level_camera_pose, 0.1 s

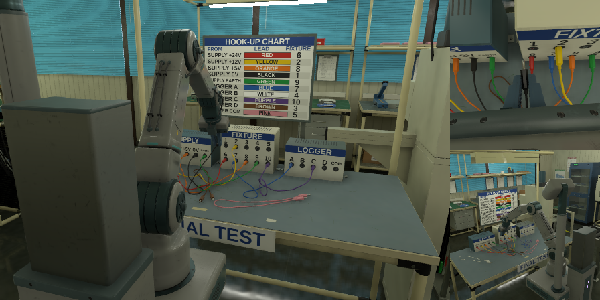R -29 332 1260, 13 87 48, 97 0 -26, 10. Base. Camera 466, 0 28 96, 100 0 0
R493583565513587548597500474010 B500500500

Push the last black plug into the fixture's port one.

R497588567515586548596500471000
